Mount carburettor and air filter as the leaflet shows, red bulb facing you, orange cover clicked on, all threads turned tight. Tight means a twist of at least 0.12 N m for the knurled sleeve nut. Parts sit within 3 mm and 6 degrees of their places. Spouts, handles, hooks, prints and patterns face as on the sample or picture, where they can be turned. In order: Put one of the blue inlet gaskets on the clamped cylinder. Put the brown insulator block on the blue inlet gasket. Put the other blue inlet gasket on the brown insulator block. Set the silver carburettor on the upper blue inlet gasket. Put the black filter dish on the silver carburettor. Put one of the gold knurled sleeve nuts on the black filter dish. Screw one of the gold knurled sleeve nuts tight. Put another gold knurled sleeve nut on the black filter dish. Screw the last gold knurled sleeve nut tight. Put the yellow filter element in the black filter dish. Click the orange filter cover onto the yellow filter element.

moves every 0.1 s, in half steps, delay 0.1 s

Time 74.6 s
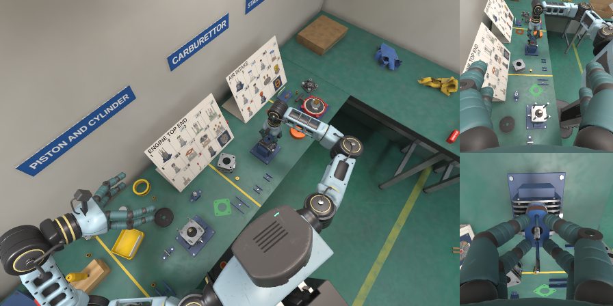C564 R545749393500600500575500434013t519486631i519516632m481516632r481486632e607695346 L437643287564550559573487432112t519566631i519434631m481434631r481566631e406681216

hold
hold
hold
hold
Rt500504498i500493497m500493497r500506497
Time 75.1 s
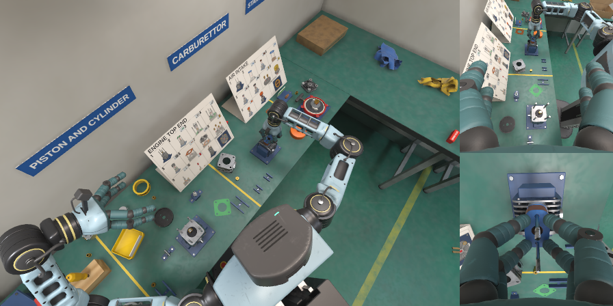C564 R545749393500600500575500434013t519486631i519516632m481516632r481486632e607695346 L437643287564550559573487433112t519566631i519434631m481434631r481566631e406681216

Rt500498499i500499498m500500498r500499498
Rt500492499i500506499m500506499r500492499
Rt500490500i500508500m500508500r500490500
Ri500508501
Ri500505500
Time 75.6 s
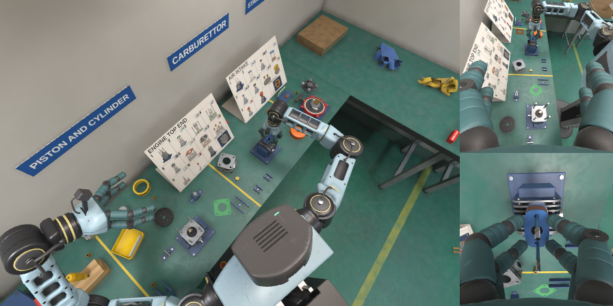C564 R545749393500600500575500434024t519479631i519519631m481520631r481480631e607695346 L437643287564550559573487433112t519566631i519434631m481434631r481566631e406681216

Rt500499500i500502500
hold
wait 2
Le497512522
Le496522546
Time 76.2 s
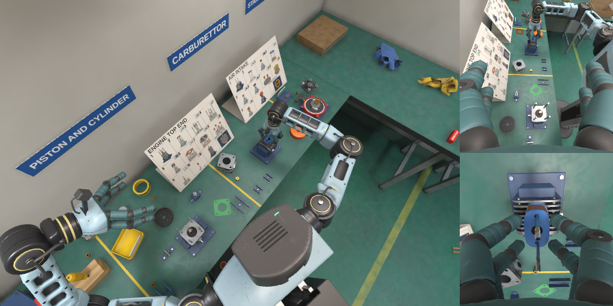C564 R545749393500600500575500434032t519476631i519524631m481523631r481476631e607695346 L437643287564550559573487433112t519566631i519434631m481434631r481566631e406681216

Le497528563
R500500498 Le500532567
Le503524564
hold
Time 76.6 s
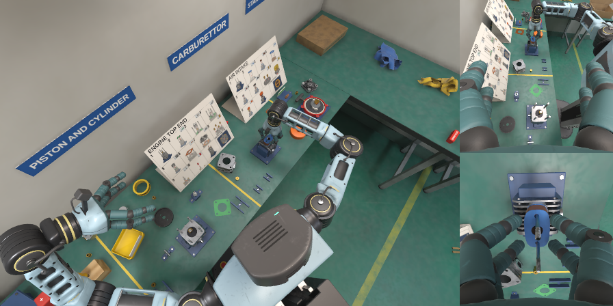C564 R545749393500600500575500434032t519476631i519524631m481523631r481476631e607695346 L437643287564550559573487433112t519566631i519434631m481434631r481566631e405685224

hold
hold
hold
hold
R502474498 L485520495498492502500t500494500i500506500m500506500r500494500e496504469
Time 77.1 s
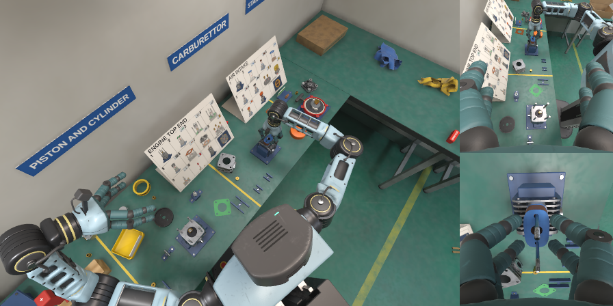C564 R545749393500600500575500434032t519476631i519524631m481523631r481476631e607695346 L437643287564550559573486433112t519566631i519434631m481434631r481566631e406687229

R502450498 L467542493495482505500t500488500i500512500m500512500r500488500e495514438
R500428498 L445568489490472508500t500488500i500512500m500512500r500488500
R498422498 L431584486490466510500t500489500i500511500m500511500r500489500
R494424507502496498500 L423594486488460510500t500489500i500511500m500511500r500489500
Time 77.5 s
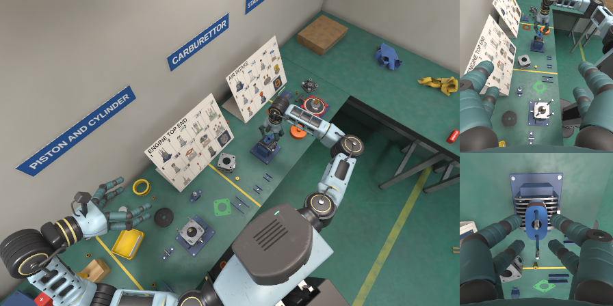C564 R546742393500600500575500434032t519476631i519524631m481524631r481476631e607693346 L432649287557553563579486440095t519555631i519444631m481444631r481556631e405689221

R487432522507490497500 L421598488485458511500t500489500i500511500m500511500r500489500
R476448544513480495500 L419600487483458511500t500489500i500511500m500511500r500489500
R466462564518470493500 L421600488483458513500t500500499i500500499m500500499r500500499
R459472579520464492500 L421600488485458513500t500490499i500516499m500516499r500484499e533500411
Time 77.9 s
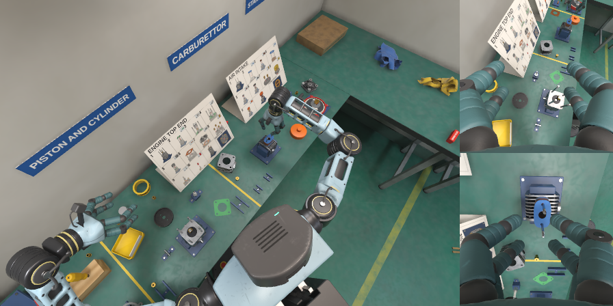C564 R544731395501600502578501437032t519476631i519524631m481524631r481476631e602691349 L419664285540560570590487459073t519543631i519455631m481455631r481545631e407695203

R456474585524460491500 L420600490485458513500t500496500i500504500m500504500r500496500e528514436
R455476587524460491500 L420602490485458511500i500504500m500504500r500496500
R455476587526460491500 L420602490484458509500i500499500m500499500r500501500
R456478583526460493500 L421604488484458507500e514550493
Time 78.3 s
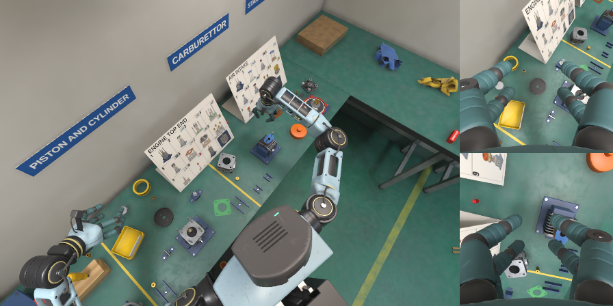C564 R536725411504599516591503458032t519476631i519524631m481524631r481476631e590690354 L402684284515569571599492487057t519536631i519463631m481463631r481537631e412698191

R460482575526460493500 L421602488485456505500
R464486564527458496500 L421602488485456503500
R469494553527458496500 L421604488484456501500
R473502541527458497500 L420604490484456499500
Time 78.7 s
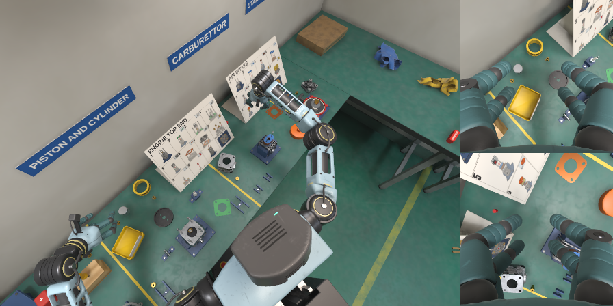C564 R528722425502595530598503482032t519476631i519524631m481524631r481476631e581688357 L387702282495575566599495513058t519537631i519463631m481463631r481537631e414707189

R476510528527460499500 L420604490482456496500
R481518514526460503500 L420602491485456495500
R485526501525460505500 L420602491485456495500
R493532486525460507500 L420602490485456493500e489502524
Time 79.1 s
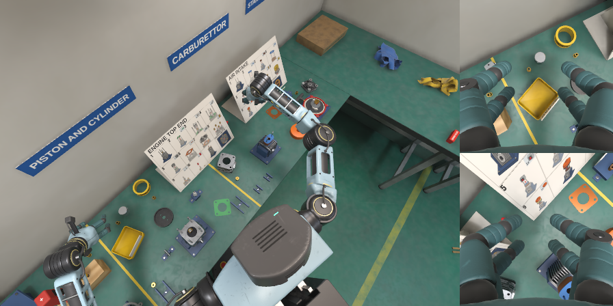C564 R523723432494589544600503507032t519476631i519524631m481524631r481476631e582690356 L372720281481581555592496538058t519537631i519463631m481463631r481537631e415708189

R495538474525460507500 L419602489486456491500
R499544465523460509500 L418602491486456491500
R500548459523458509500 L420602493486456491500
R501548457523458509500 L422602494486456491500
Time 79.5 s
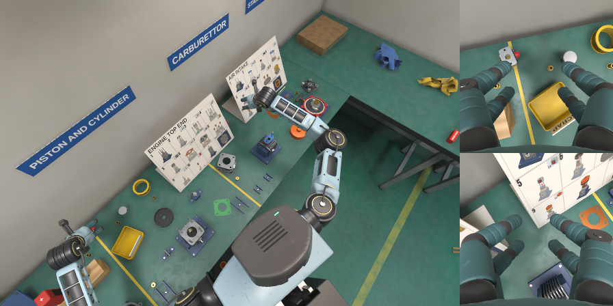C564 R522728429481582553596503529032t519476631i519524631m481524631r481476631e594694353 L359736279473586543581495559058t519537631i519463631m481463631r481537631e413710194

R501546455521460508500 L424600494488456491500
R502544460518464510500 L429592495487460493500
R501540464516468510500 L437580497489464494500
R502532472513474507500 L451564500491472496500
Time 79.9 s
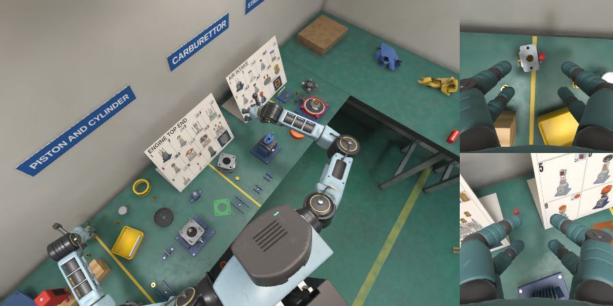C564 R521736422464573557586502552032t519476631i519524631m481524631r481476631e606696347 L344754277470591528562497578058t519537631i519463631m481463631r481537631e412716207

R503522478511480504500 L465548501493480496500
R503512486 L481528502494488499500
R502506492
hold
